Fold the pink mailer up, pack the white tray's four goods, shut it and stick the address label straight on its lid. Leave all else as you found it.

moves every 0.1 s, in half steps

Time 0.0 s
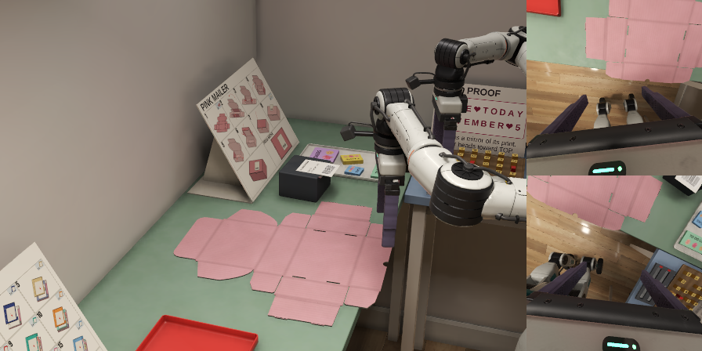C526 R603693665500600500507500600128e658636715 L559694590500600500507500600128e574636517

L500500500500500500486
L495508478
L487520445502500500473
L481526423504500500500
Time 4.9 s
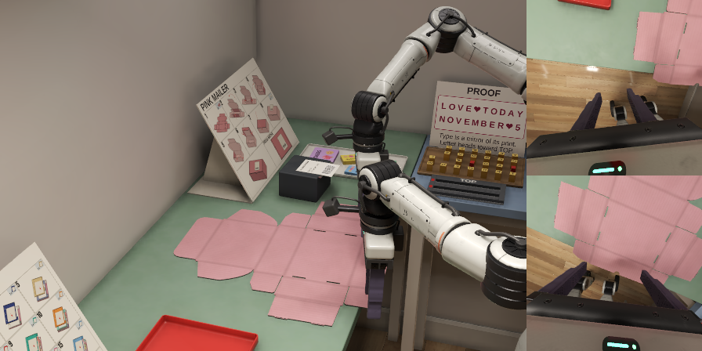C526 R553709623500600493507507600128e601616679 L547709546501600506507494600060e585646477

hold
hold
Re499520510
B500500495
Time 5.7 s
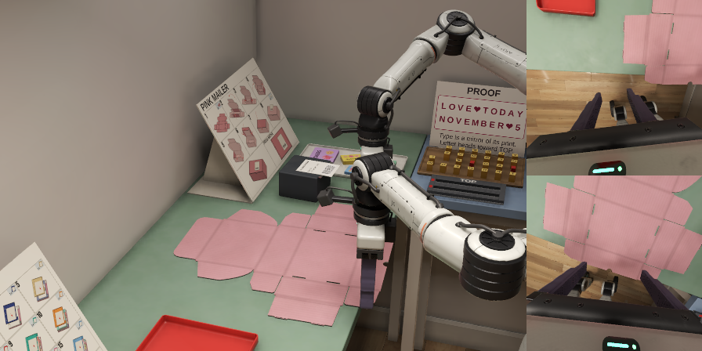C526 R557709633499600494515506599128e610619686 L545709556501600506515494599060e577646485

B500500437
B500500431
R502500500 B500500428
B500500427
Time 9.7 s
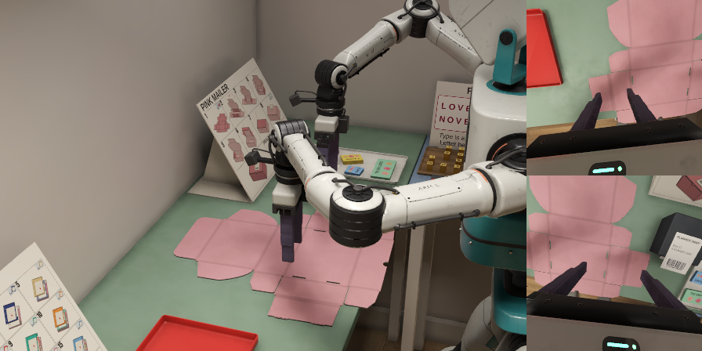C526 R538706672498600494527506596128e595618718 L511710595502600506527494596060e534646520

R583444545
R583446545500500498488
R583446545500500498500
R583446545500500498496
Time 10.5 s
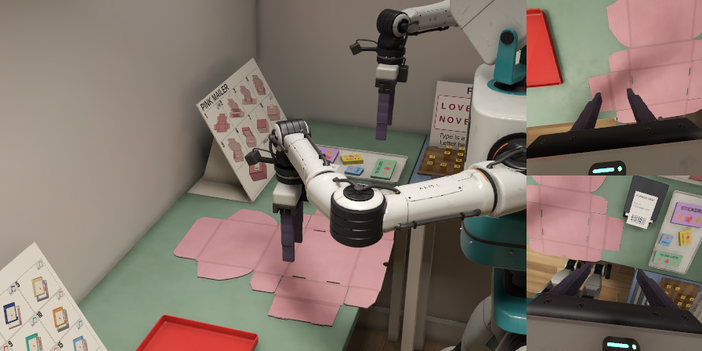C526 R574681692497600494527507596104e638620735 L512709595502600506527494596060e534647520

R585446545
R583446545500500496496
R583446545
R577450543502500496496
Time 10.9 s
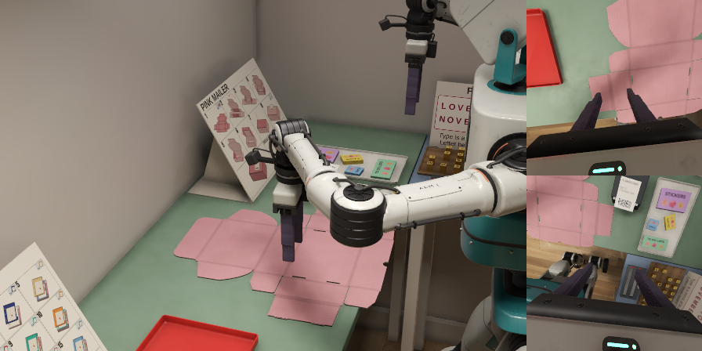C526 R592670701497600494528507596096e654633737 L512709595502600506527494596060e534646520

R552468531
R525486515e514508499
R512496507e514494497
R510498507e516490495
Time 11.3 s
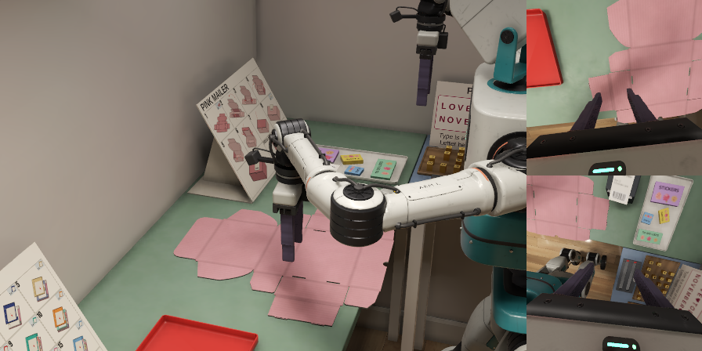C526 R598667704498600494527506596096e658637737 L512710595502600506527494596060e534646520

R510496507e518490495
R510496507e518492495
R510498505e516498497
R510498505e518498497
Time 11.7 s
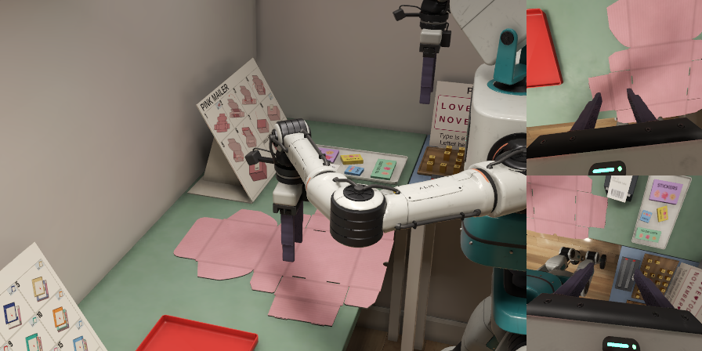C526 R600666706498600494528506596096e661636736 L512709595502600506527494596060e534647520

R510496507e516494495
R510498507e516496495
R510498507
R510498507
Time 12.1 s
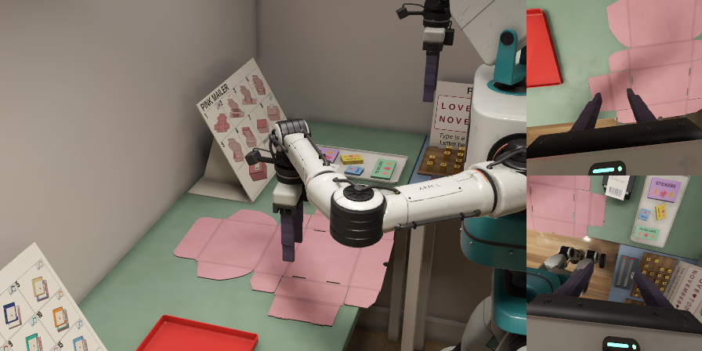C526 R602665707498600494528506596096e664635734 L512709595502600506527494596060e534647520

R510498505
R510498505
R510498507
R504518508500500500496e535480484
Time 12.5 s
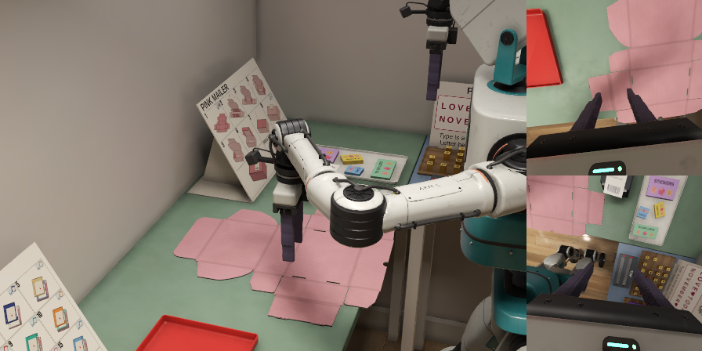C526 R604666709498600494528506596096e669632732 L512709595502600506527494596060e534647520

R492562508e545468475
R483594509500500500492
R479604509
R470602506500500502496
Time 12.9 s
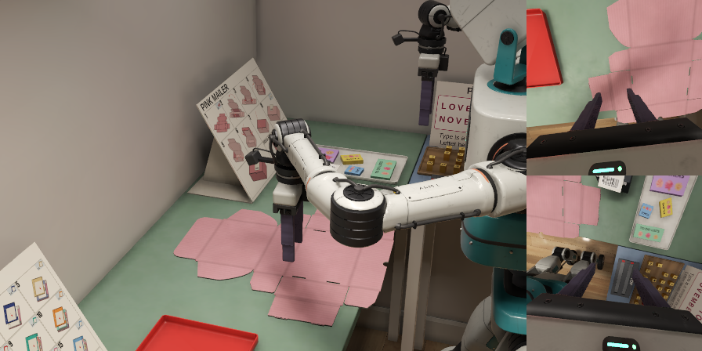C526 R601686711499600494528506596084e675628729 L512709595502600506527494596060e534647520

R462596498
R447580485500500502496
R426554466
R411532453502502500496
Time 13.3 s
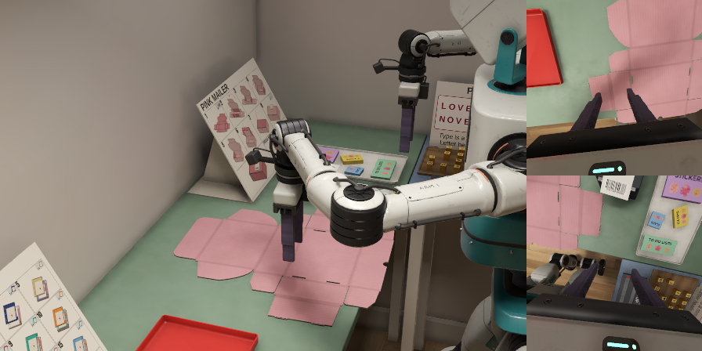C526 R587701706499600494528506596076e662639736 L512709595502600506527494596060e534646520

R407520448
R407514446500500502496e363594494
R408514443e379546485
R409514445500500502496e387516479
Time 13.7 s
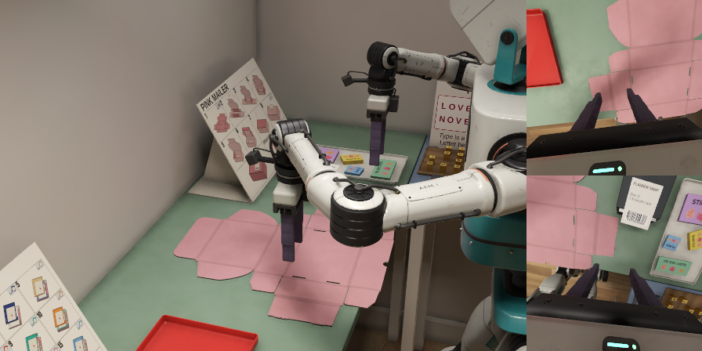C526 R567705694499600494528506596068e631661736 L512709595502600506527494596060e534646520

R409514445e396496476
R409512445500500502496e404490472
R409512445e406490464
R406514444498500502496e413492459
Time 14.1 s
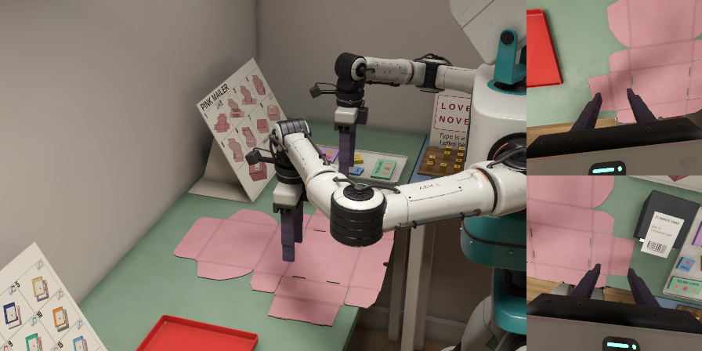C526 R546708683499600495528505596060e608660730 L512709595502600506527494596060e534646520

R409514445e417498451
R427512456e435502456
R463506478e469498478
Re496502496
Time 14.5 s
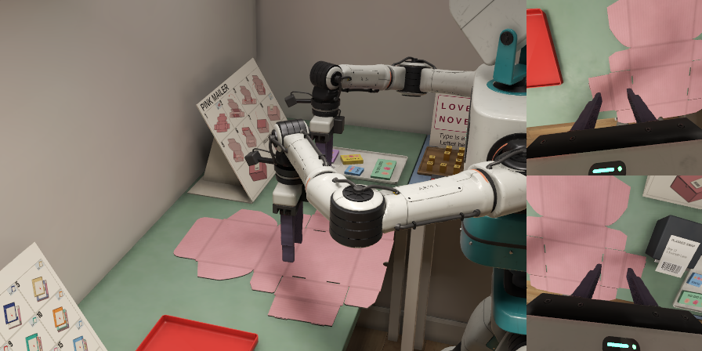C526 R534709675499600495529505596060e594659721 L512710595502600506527494596060e534647520

R500500500
hold
R490516503500500500500 L488516507
R471546510 L469546520
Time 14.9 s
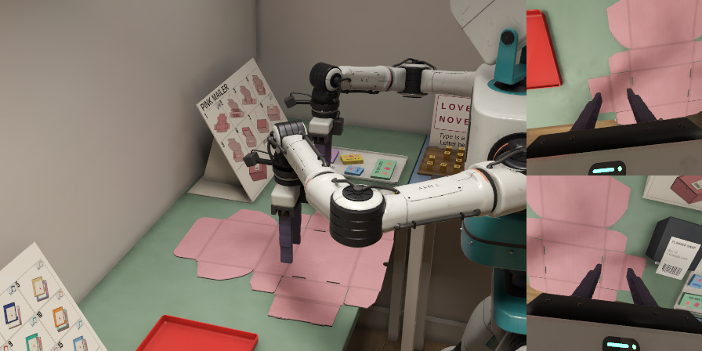C526 R532712676498600494528506596060e594660721 L510712596502600506527494596060e534647521

R455572513 L454570533500502500500
R449578515 L448578535
R453578515 L452578533
R463582512 L462582528
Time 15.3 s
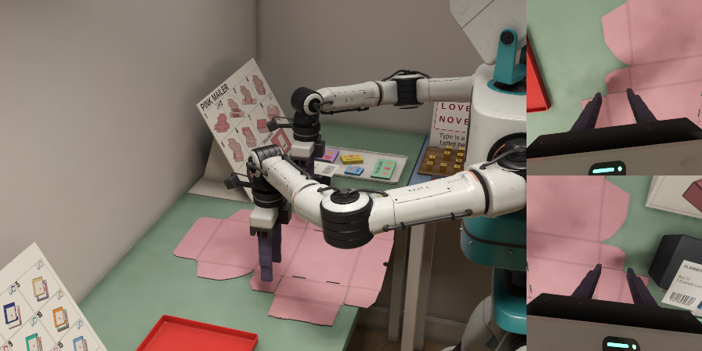C526 R522729679499600494529506596060e590666716 L499729603502600505528494596060e532655532

R474574508 L473576520
R488550503 L487552509e501518516
R498526500 L496526500
R500508500
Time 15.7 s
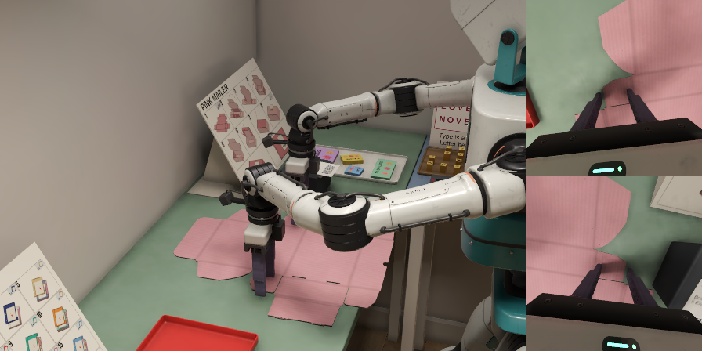C526 R520738680498600494528506596060e589670714 L497738605501600506528494596060e532659537

L500506500500502500500
hold
hold
R497504490 L505504510
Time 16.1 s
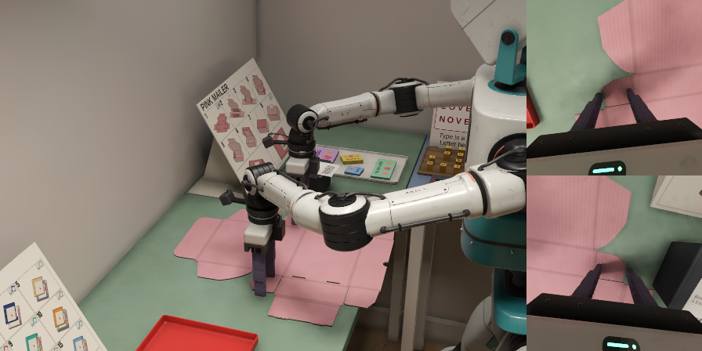C526 R520738680498600495529505596061e589670714 L497738605501600505529495596060e532659537

R495500482496500500500 L507500518504500500500
R495490480484500505500 L507488518516500495500
R499478490472500508500 L504478508528500492500
R500466492465498510500 L504468508533500490500
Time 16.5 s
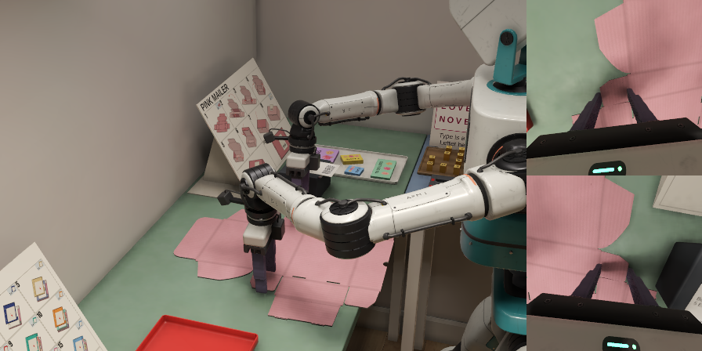C526 R519736678495598483528518594061e592670716 L498735607505598517528482594061e533660533

R499462490465498510500 L504462508535500490500
R497460486465500510500 L503460512535500490500
R497460480469500510500 L505460516531500490500
R492462472480500505500 L508462528520502495500
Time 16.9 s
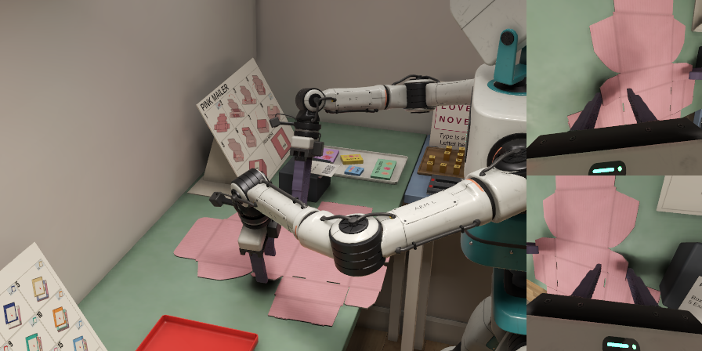C526 R519727677488592462526540588061e599671721 L498727608511592539526460588061e535662523

R490470463490498503487 L512468537508502498488
R487478451 L515478549
R484488441496498500474 L517490555504500500474e490494529
R482504435 L520504561
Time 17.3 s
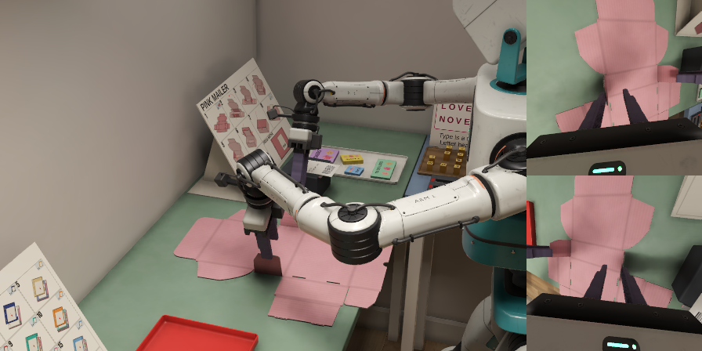C526 R516720668487591461526541587035e595669719 L501719617510591540526459587034e534659526

R484526441496498498487 L517526557504502496481
R487544451494500500500 L515542549504502496500
R489552459494502500500 L513552541504500498500
R487536459490500505500 L513538541510500499500
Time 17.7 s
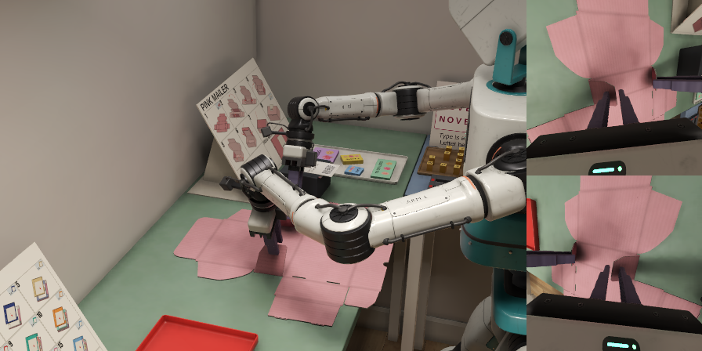C526 R513728658487590457526545586022e591673714 L504727627513590542525456586022e533663534

R492538464488500505500 L510538531512500497500
R495542476490500503500 L507542524510500497500
R495536486 L503538514506500500500
R498522492498500502500 L502522506
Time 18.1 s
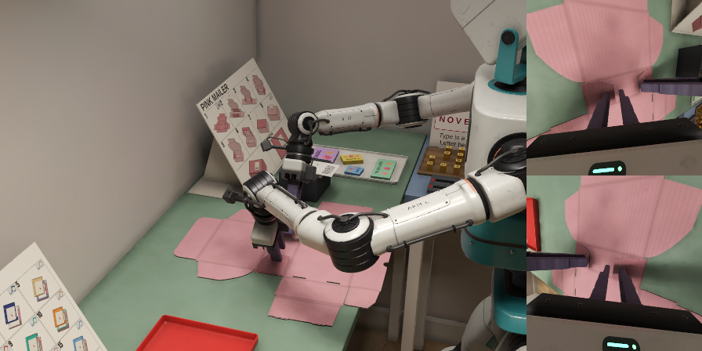C526 R512734654485587453525549583022e592677712 L505734631514587548525450583022e535669536

R500514496
R500494502502500498500 L500494498498500498500
R503472510506500496504 L497470488494500500504e494476492
R508452526510500497500 L492452472490500503500e491462487
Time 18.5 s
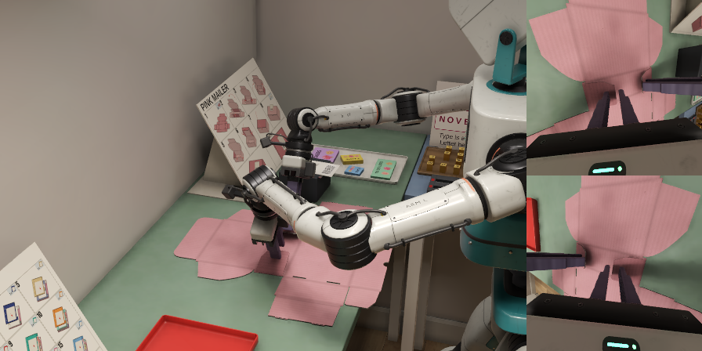C526 R512730655487588455525547585022e591676712 L504730630513588545525453585022e534667535

R514444539512500497508 L489446459486500505508e493460482
R519442549516500495500 L491444450484500505500e495454476
R529442554518500495515 L496442440484500503515
R552462563518500495500 L511462421482500503500
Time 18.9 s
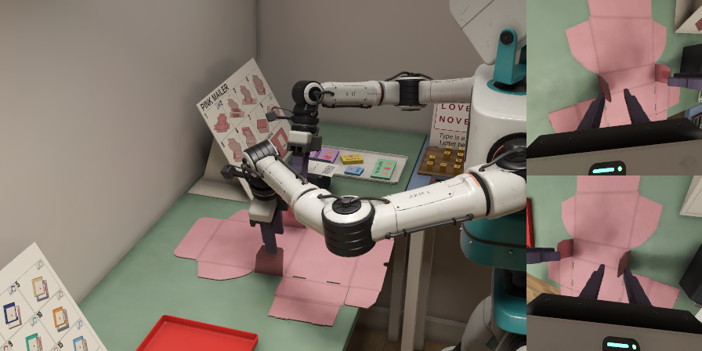C526 R518718666489594467527535590045e592668717 L503718617510593534527464590045e533657530

R570490568518500493515 L524490404480500505515
R578514567520500493500 L534514400480500505500
R582528563520498493500 L536526404480500505500
R584534559518498493500 L539534408480502503500
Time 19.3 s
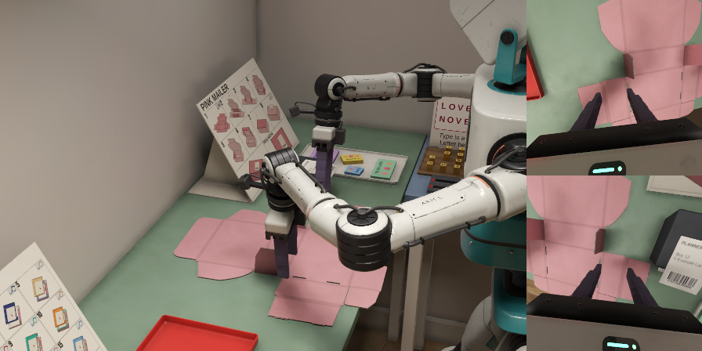C526 R536721681494598480528521594060e605665727 L510721596505598520528479594060e537655515

R582542557518500493500 L539540410480502503500
R567556552520500495500 L531556420480500505500e522502461
R551566543520500495500 L520566437480500505500
R526546525 L510544463
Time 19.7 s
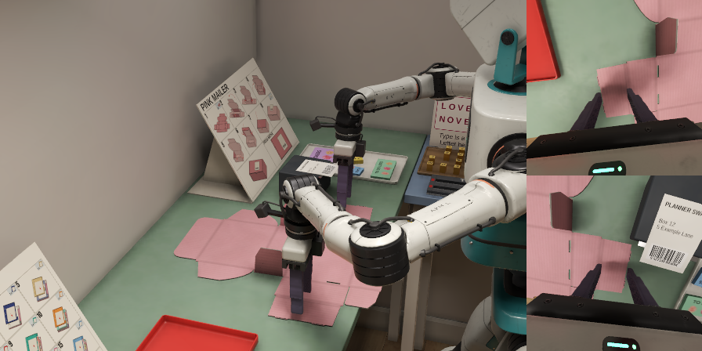C526 R550734691497600494528507596060e616666732 L516733580501600506529493596060e542656506

R507516510
R500500502500500498500
L500500502
R500500498
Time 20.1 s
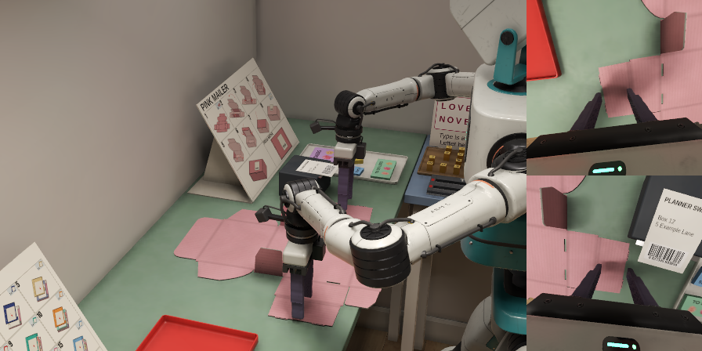C526 R550734691498600494529506596060e617666732 L516734579501600506529494596060e542656505

hold
hold
R500512500 L498514500
R500524498 L498526500
R500524498 L500524500
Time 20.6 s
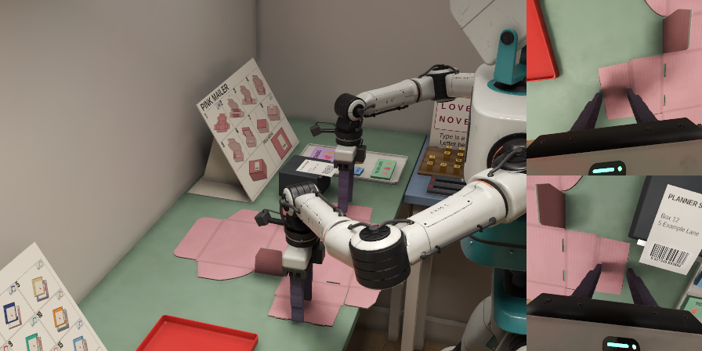C526 R550737691498600494528506596060e617667731 L516737579502600506529494596060e542658506

R500514498 L500514502498500500500
R498506492 L502506508
R497500488 L505498512502500500500
R497492488486500505500 L503490510516500495500
